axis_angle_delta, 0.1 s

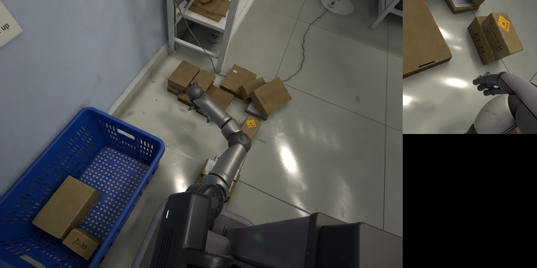R 235 -612 176, 36 -1 -93, -92 -15 -36, 81, tips 13 -18 99, 18 97 100, 3 98 101, -11 98 98. Base. Camera 100 -39 1104, 8 -45 -89, -93 -35 10

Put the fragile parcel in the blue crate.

position: -6.7 -3.0 -1.1; rotation: 0.03 0.74 -0.67 8.9; thumb: 0.0 -0.1 0.0; index: 0.0 0.1 0.0; middle: 0.0 0.0 0.0; ring: 0.0 0.0 0.0
base: 0.0 0.0 0.0
